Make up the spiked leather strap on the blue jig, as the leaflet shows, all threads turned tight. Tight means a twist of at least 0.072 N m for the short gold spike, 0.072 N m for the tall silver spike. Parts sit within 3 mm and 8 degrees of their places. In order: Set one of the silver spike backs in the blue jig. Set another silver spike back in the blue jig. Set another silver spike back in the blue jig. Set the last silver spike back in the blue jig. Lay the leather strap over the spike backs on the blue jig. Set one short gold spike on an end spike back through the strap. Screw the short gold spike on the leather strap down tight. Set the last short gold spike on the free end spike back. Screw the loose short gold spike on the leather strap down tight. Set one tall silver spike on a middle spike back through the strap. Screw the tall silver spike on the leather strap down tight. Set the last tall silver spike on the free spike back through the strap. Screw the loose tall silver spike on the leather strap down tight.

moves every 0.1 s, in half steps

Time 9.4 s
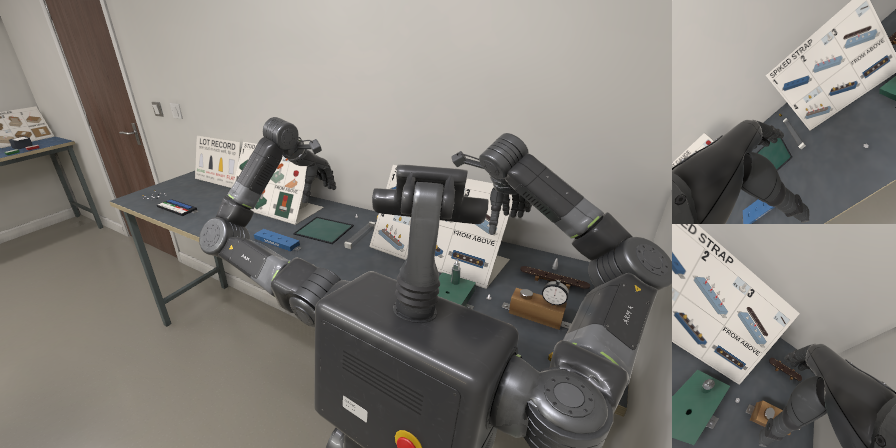C528 R598613456500600500564500577096t515488623i521606624m504606625r487607622l472604602e628606388 L483606504500600500436500423096t515512623i521394624m504394625r487393622l472396602e425614456

R501498496 L501496496
R499494496 L501494496
R499484496e494486500 L499484496e496488495
R498470494502500499500e491476496 L498472494502500499500e493472492
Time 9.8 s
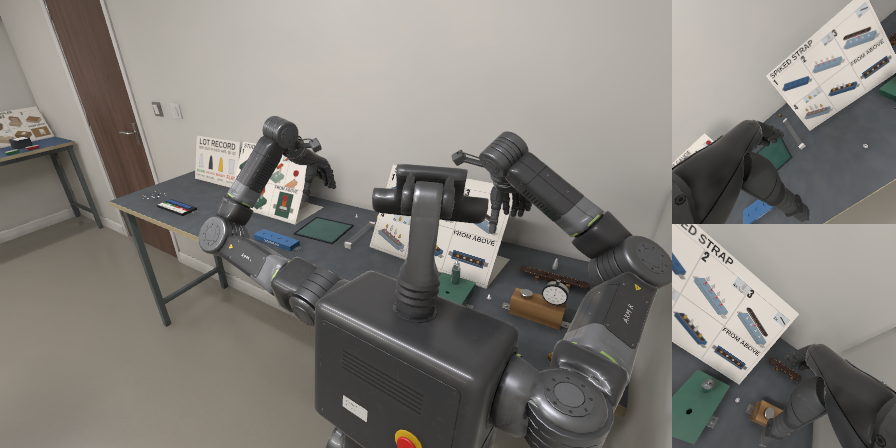C528 R598611456500600500564500577096t515488623i521606624m504606625r487607622l472604602e628606388 L483605504500600500436500423096t515512623i521394624m504394625r487393622l472396602e425613456

R498456494e486464494 L496456495e488452487
R498448494e484458494 L498448492e487438483
R499442496e480456497 L499440496e486424479
R501438498e479454500 L501438498e487418477
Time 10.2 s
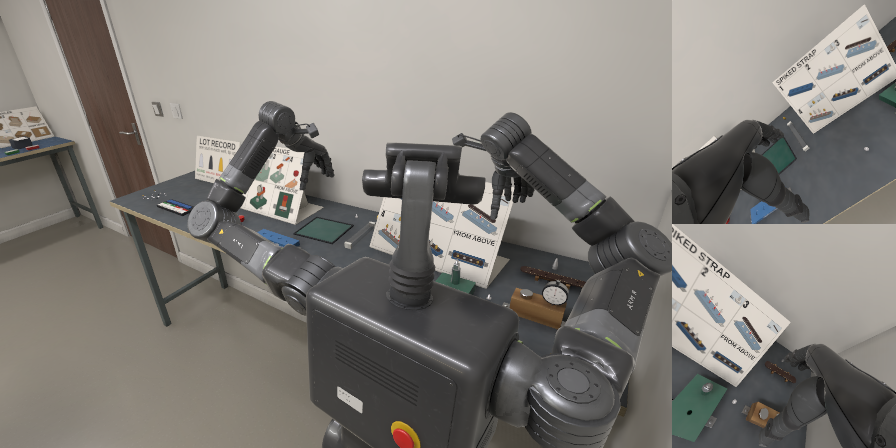C528 R597601456500600500564500577096t515488623i521606624m504606625r487607622l472604602e625598387 L483594503500600500436500423096t515512623i521394624m504394625r487393622l472396602e422601452

R501446498e483458499 L502444499e488430481
R501454498e485462498 L501452498e489442484
R501456498e487460498 L501454498e490444486
R501452498e487458498 L501452498e492440486
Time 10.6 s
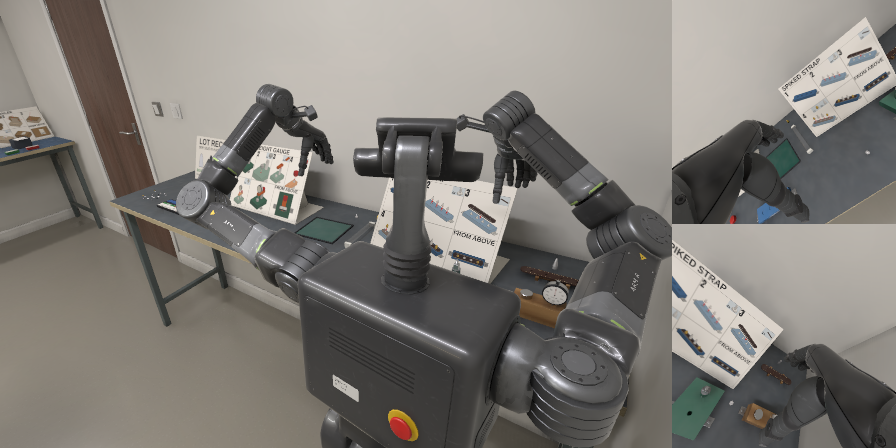C528 R597591456500600500564500577096t515488623i521606624m504606625r487607622l472604602e622590386 L483585503500600500436500423096t515512623i521394624m504394625r487393622l472396602e420587448

R501454498e487460498 L501454498e492444488
R501454498e487460500 L501452498e493442490
R502454499e487458500 L502452499e493442490
R502454499e489458499 L502452499e495442491
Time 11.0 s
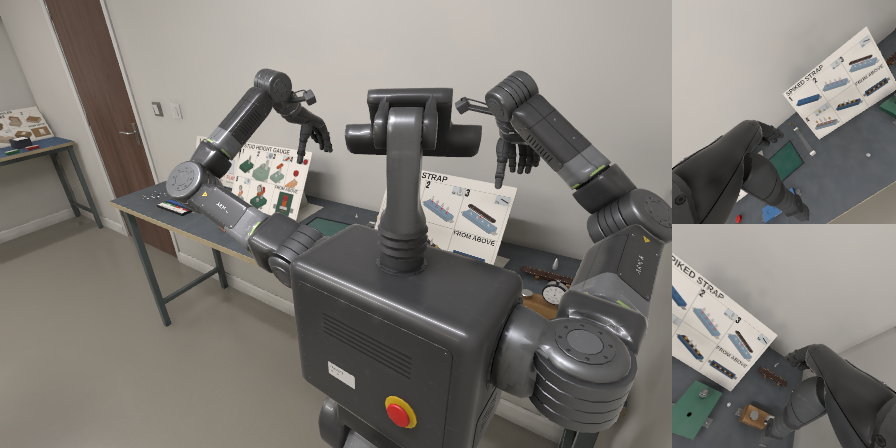C528 R597583456500600500564500577096t515488623i521606624m504606625r487607622l472604602e620582386 L483576503500600500436500423096t515512623i521394624m504394625r487393622l472396602e419575446

R502454499e488460501 L502452499e495442491
R501452498e488458501 L504450499e495442491
R501452498e488458501 L503450497e496442493
R501454498e490458503 L503452497e496446495
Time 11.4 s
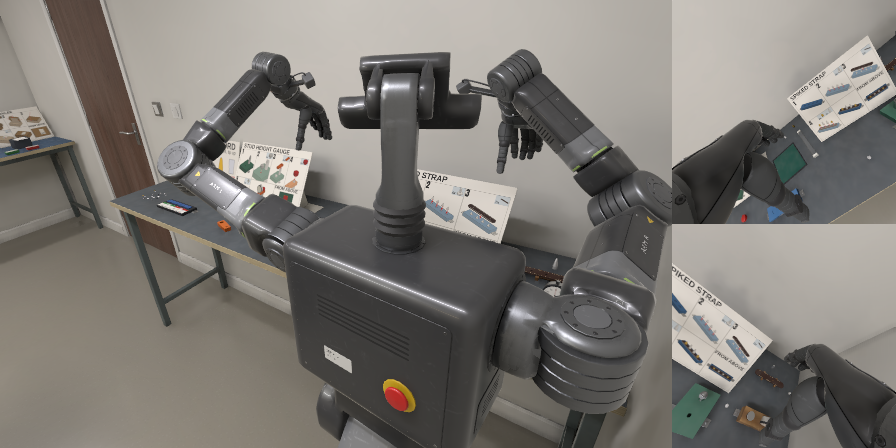C528 R597574456500600500564500577096t515488623i521606624m504606625r487607622l472604602e619574385 L483567503500600500436500423096t515512623i521394624m504394625r487393622l472396602e418563444

R502452499e490456503 L501450498500500500500e496446495
R502454499e492456502 L502452499e499446496
R501456498e494458502 L502454499e499452498
R503464497e498464501 L502464499e498464501
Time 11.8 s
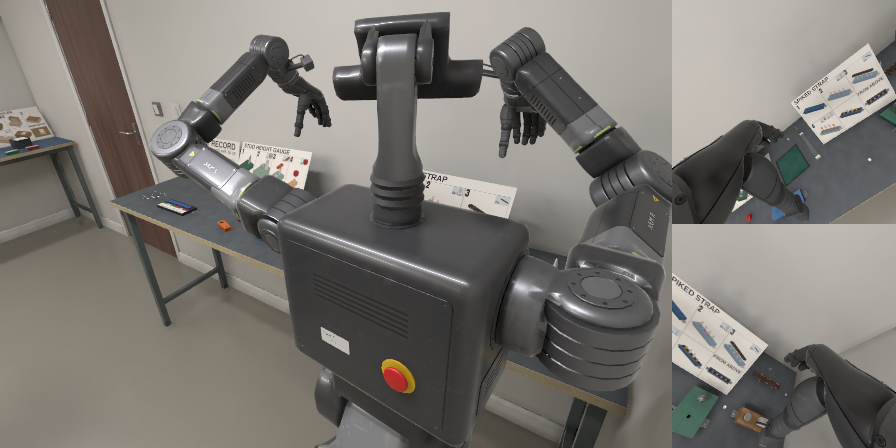C528 R597565456500600500564500577096t515488623i521606624m504606625r487607622l472604602e618565385 L483558504500600500436500423096t515512623i521394624m504394625r487393622l472396602e418552443

R503478497500500500500e500474500 L501476498500500500500e496478501
R501490498
hold
hold
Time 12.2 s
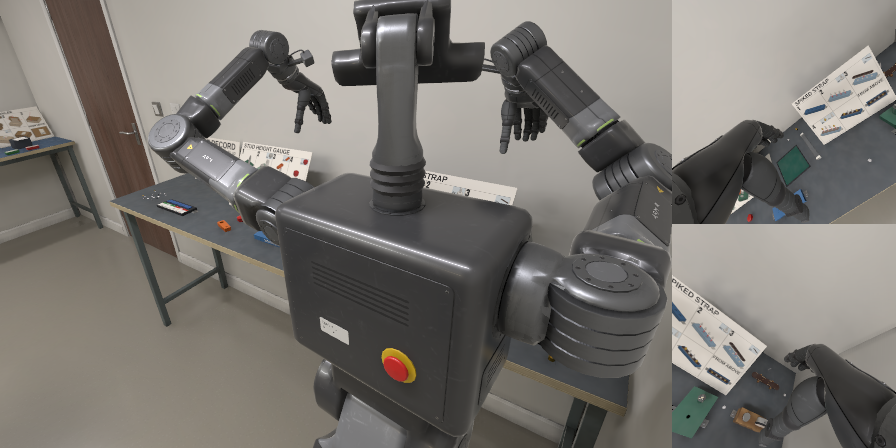C528 R598564456500600500564500577096t515488623i521606624m504606625r487607622l472604602e618563385 L483557504500600500436500423096t515512623i521394624m504394625r487393622l472396602e417549443

hold
R501494496
hold
B501502500
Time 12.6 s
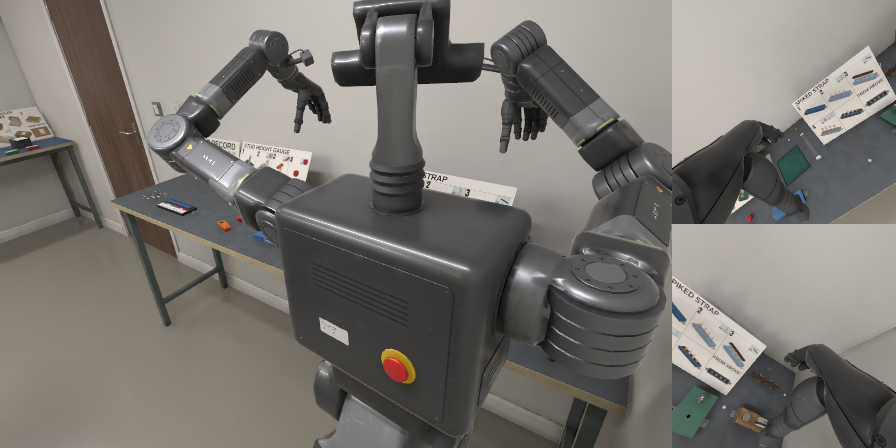C528 R598563456500600500564500577096t515488623i521606624m504606625r487607622l472604602e618562385 L483556504500600500436500423096t515512623i521394624m504394625r487393622l472396602e417549443

B503507501
B506515502
B509523502
B512530503
